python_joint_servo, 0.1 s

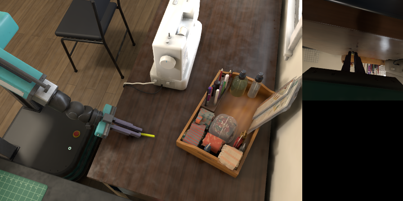R joints 4 51 34 147 -14 -151, 715 -13 17, 89 7 -46, -8 100 1, 12. Torso joints 701. Camera 982 -363 981, -23 46 -86, 95 29 -10
arm.servo_j([0.074, 0.884, 0.034, 2.557, -0.249, -2.635])
arm.gripper.move(0.012)
torso.move(0.701)

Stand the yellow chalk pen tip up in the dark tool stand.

arm.gripper.move(0.000)
